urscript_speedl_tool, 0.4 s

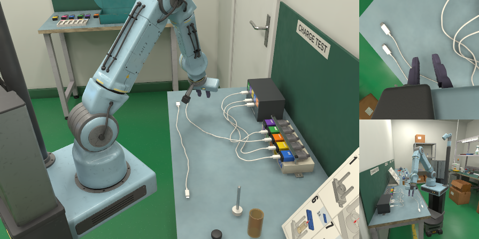R 63 631 1169, 16 89 44, 94 0 -35, 25. Base. Camera 1525, -2 54 84, 100 3 0

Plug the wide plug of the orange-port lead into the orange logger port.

speedl(in_tool([0.072, -0.148, 0.093, 0.30, 0.03, -0.62]), a=5)
rq_move(168)
set_base([0.000, 0.000, 0.000])
